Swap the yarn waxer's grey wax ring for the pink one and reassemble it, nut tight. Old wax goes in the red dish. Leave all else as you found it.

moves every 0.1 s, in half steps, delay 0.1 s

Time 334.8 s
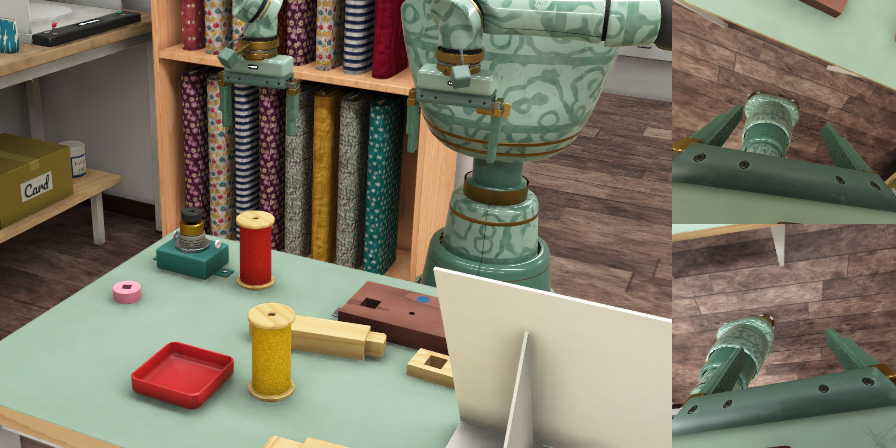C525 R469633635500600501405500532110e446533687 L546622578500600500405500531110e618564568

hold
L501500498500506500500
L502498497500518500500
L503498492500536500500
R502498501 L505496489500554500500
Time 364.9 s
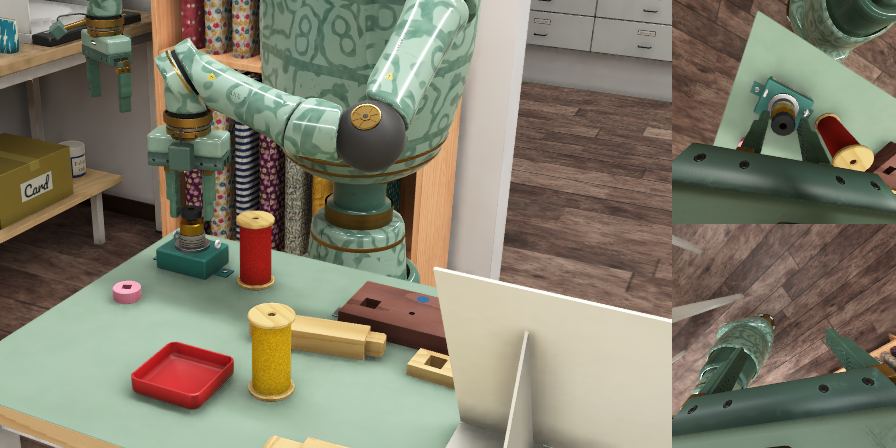C525 R398633668501600501437500578110e405533725 L449644564500600500596500473040e513599531

L500500500500614500500
L500500500500614500500e503512509
L500500500500614500500
L502500501500612500500
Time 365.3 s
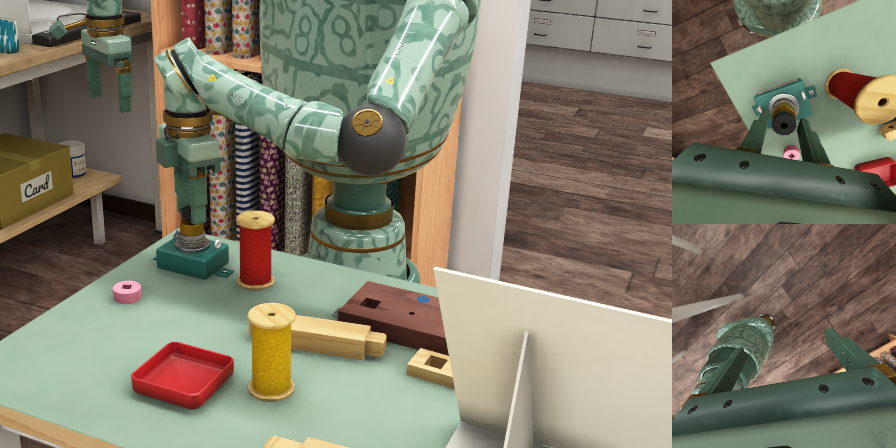C525 R398633668501600501437500578110e405533725 L449644564500600500546500411040e514602533

L501498498500612500500e504512512
L500498500500612500500
L500500500500614500500
L500500500500612500500e502512511
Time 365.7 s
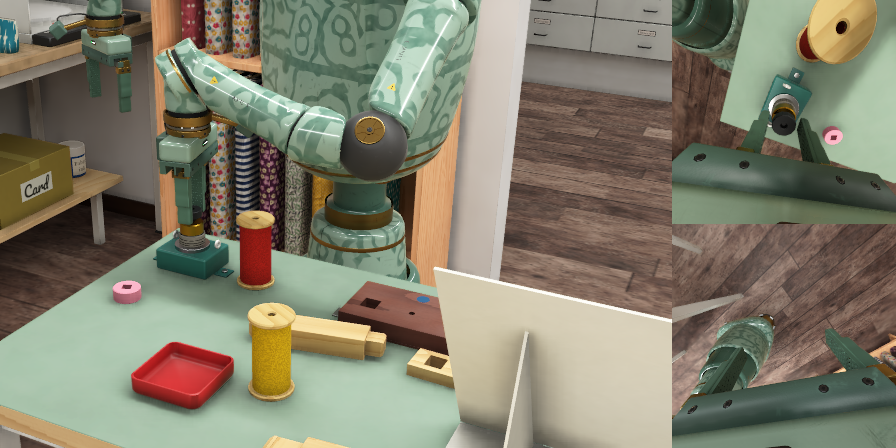C525 R398632668501600501437500578110e405533725 L449644564500600500468500405040e514604535

L502500501500598500500
L502498501500578500500
L500498500500550500500
L500500500500524500500
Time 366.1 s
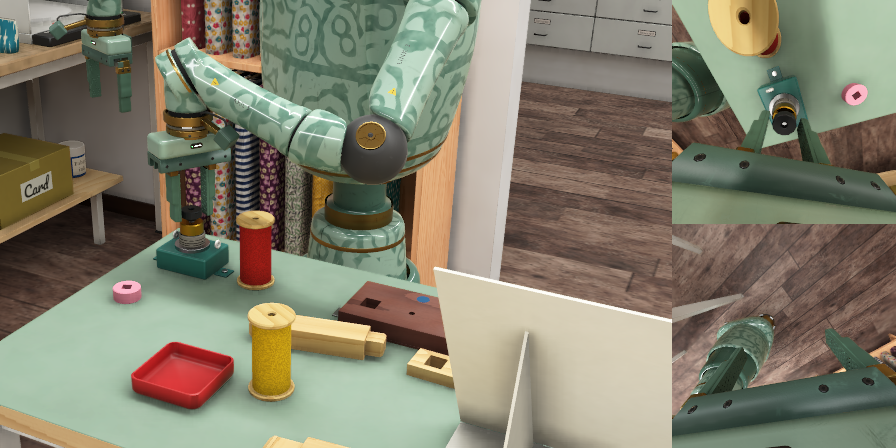C525 R398633668501600500437500578110e405533725 L449644564500600500414500449040e515606537

hold
hold
L502498501500500500460
hold
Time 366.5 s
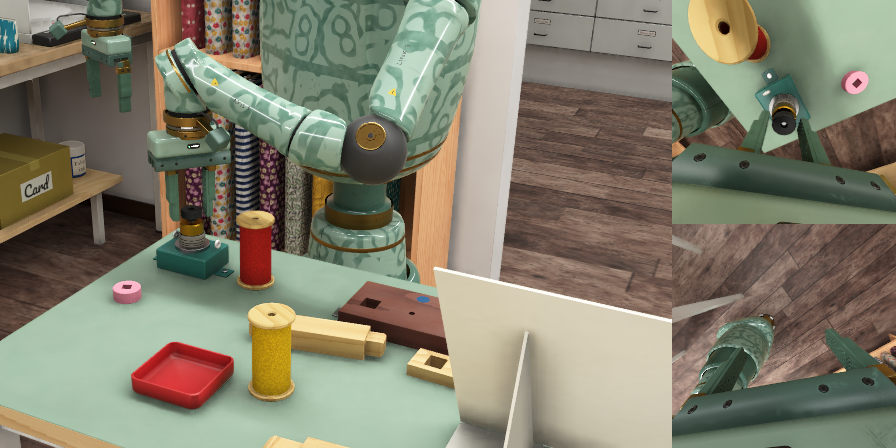C525 R398633668501600501437500578110e405533725 L449644564500600500409500458040e515606537

hold
hold
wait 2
L500500500500472500500
L502500501500440500500e502498497
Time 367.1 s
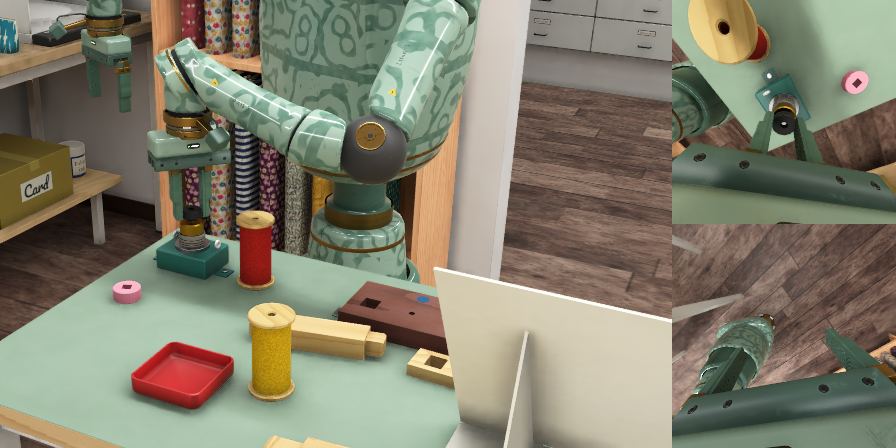C525 R398633668501600501437500578110e405533725 L449644564500600500410500457029e514606537

L502498501500414500500
L502498501500398500500
L502498501500388500500e500492490
L502498501500388500500
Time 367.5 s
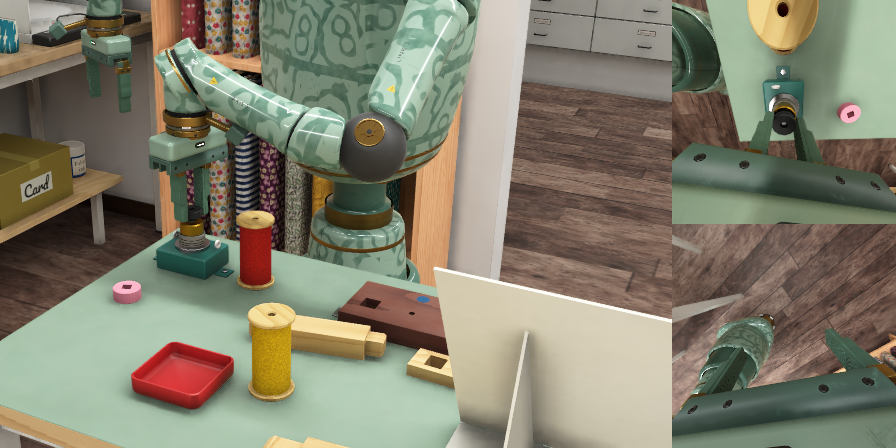C525 R398633668501600501437500578110e405533725 L449644564500600500445500416029e514604535

L502498501500388500500
L502498501500386500500e500490490
L502498501500386500500
L502498501500388500500
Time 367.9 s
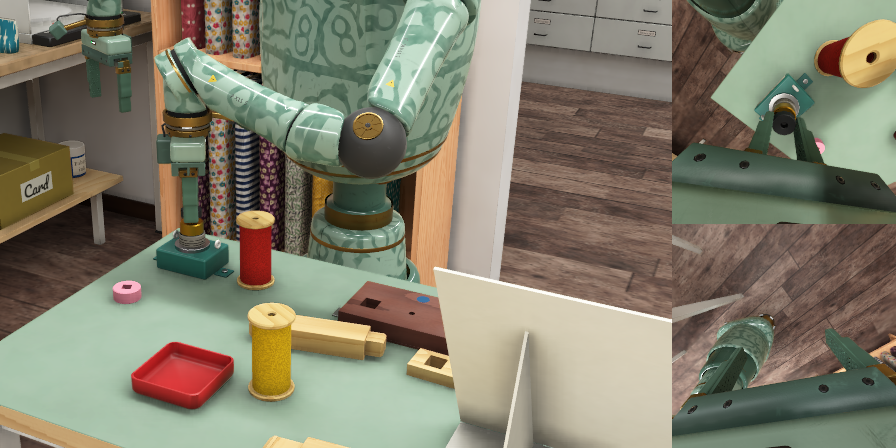C525 R398633668501600501437500578110e405533725 L449644564500600500523500403029e514602534

L502498501500388500500e500488490
L502498501500386500500
L502498501500386500500
L502498501500388500500e497490491
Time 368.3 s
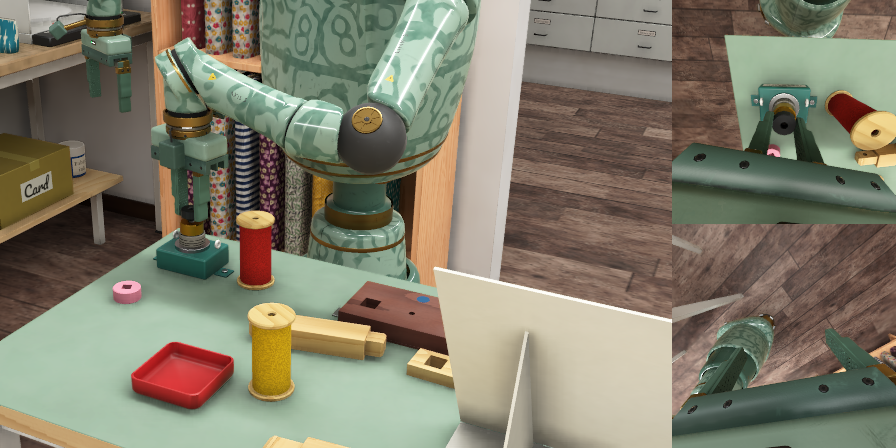C525 R398633668501600501437500578110e405533725 L449644564500600500587500450029e514600531

L502496501500388500500
L502496501500386500500e497492493
L502496501500386500500
L502496501500388500500
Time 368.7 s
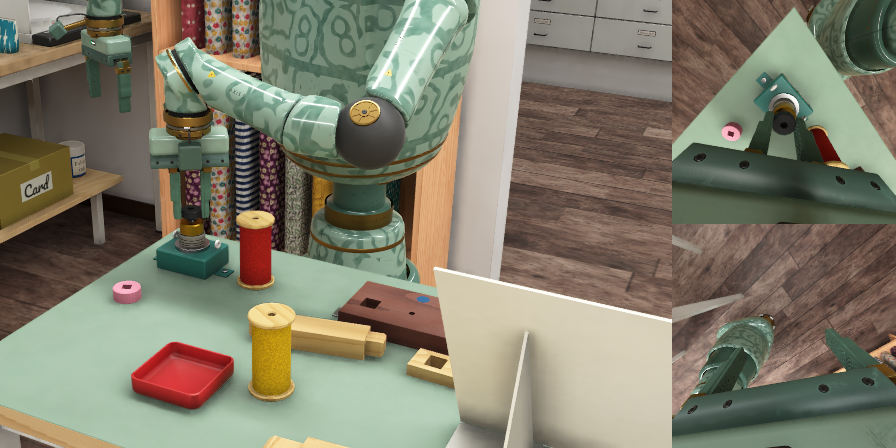C525 R398633668501600501437500578110e405533725 L449644564500600500592500538029e513597529

L502496501501388498500e496488492
L502496501501386498500
L502496501500386500500
L502496501501388498500e497488493
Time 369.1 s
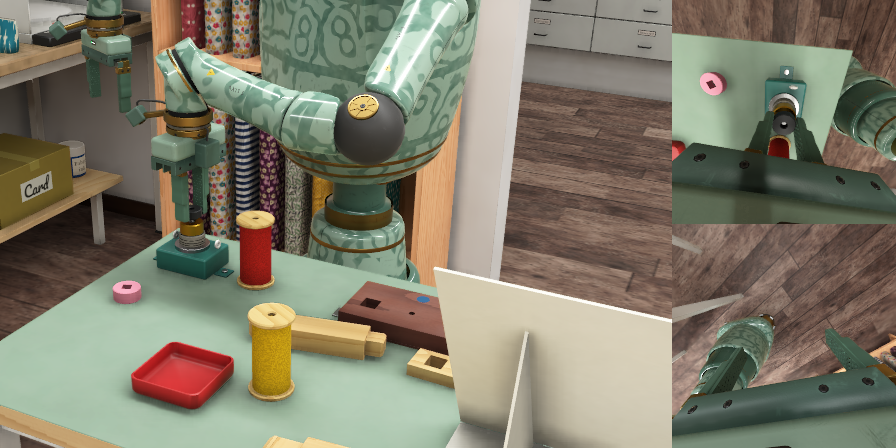C525 R398633668501600501437500578110e405533725 L449643564500600500545500589029e512596528

L503496499501388498500
L502498501500386500500
L502500501500386500500e497490493
L503498499500388500500
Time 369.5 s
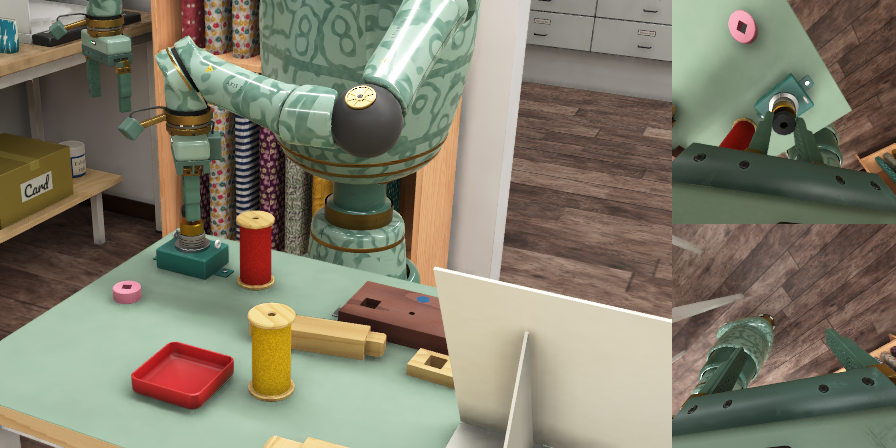C525 R398633668501600501437500578110e405533725 L449643564500600500456500590029e511592526

L503498499500388500500
L502498501501390498500e498490496
L502498501501404498500
L502500501500424500500
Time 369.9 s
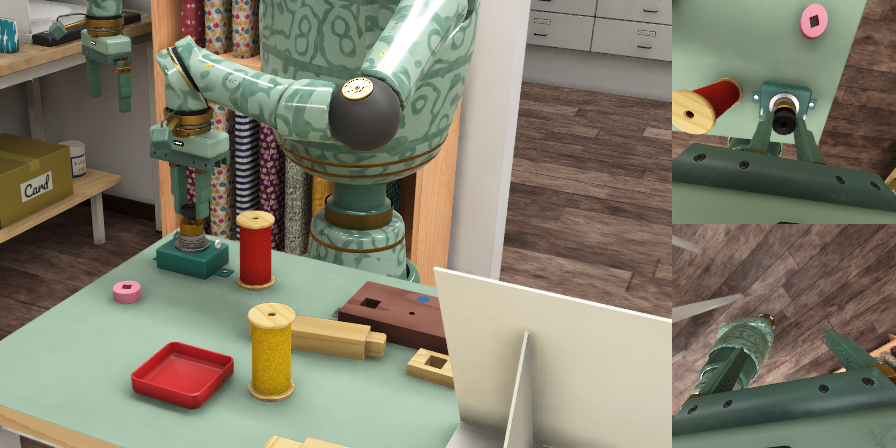C525 R398633668501600501437500578110e405533725 L449643564500600500409500541029e511590525

L503500499500456500500
hold
hold
hold
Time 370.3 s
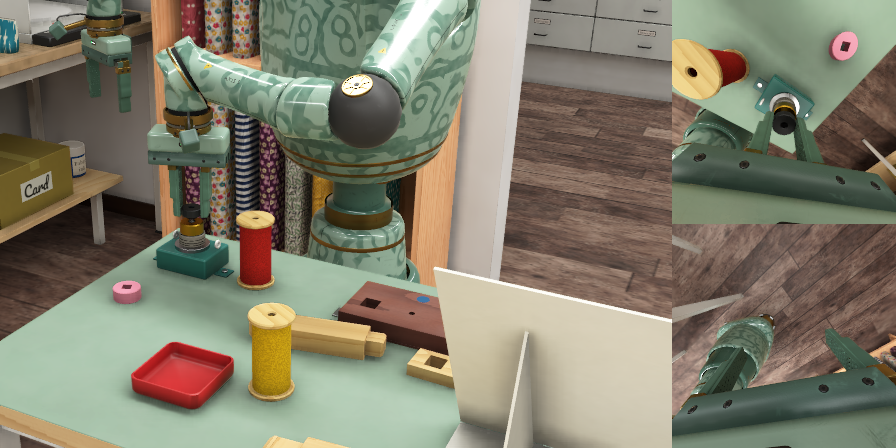C525 R398633668501600501437500578110e405533725 L449643564500600500400500506029e511589525

L502490501
L503480499
L501470491
L499470477
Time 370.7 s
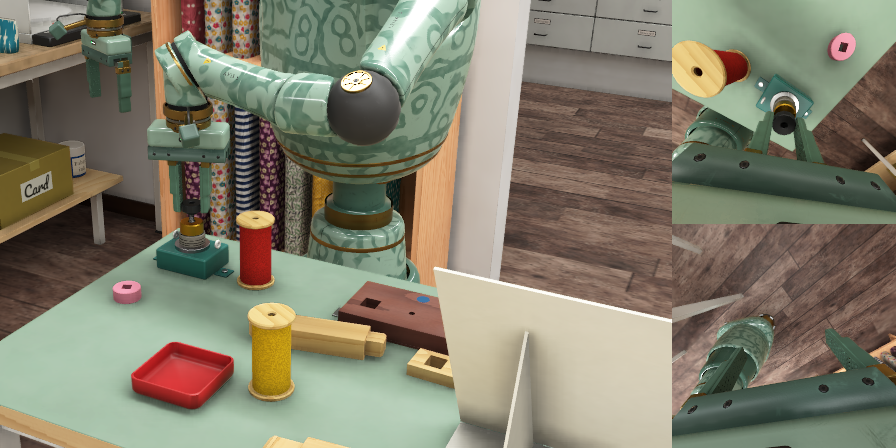C525 R398633668501600501437500578110e405533725 L449640563500600500400500506029e510588524

L492484451e512492489
L491506428
L488524412
L486534403
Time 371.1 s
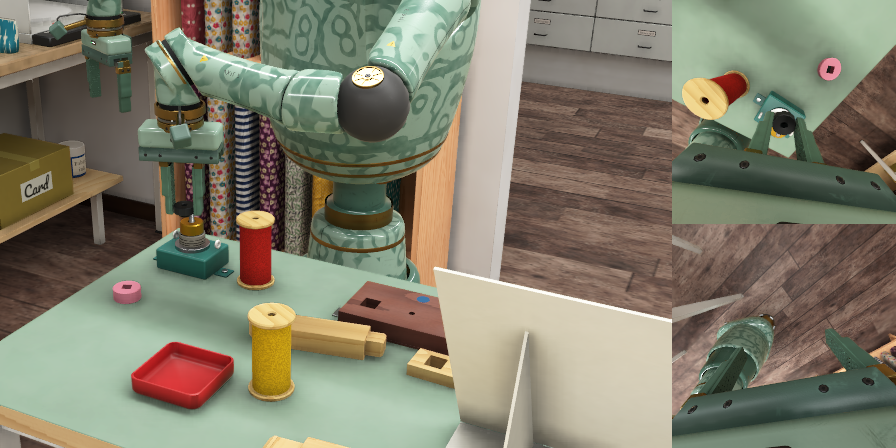C525 R398633668501600500437500578110e405533725 L448639552500600501400500506029e513586522

L486538401
L487542402
L486548403
L488552412
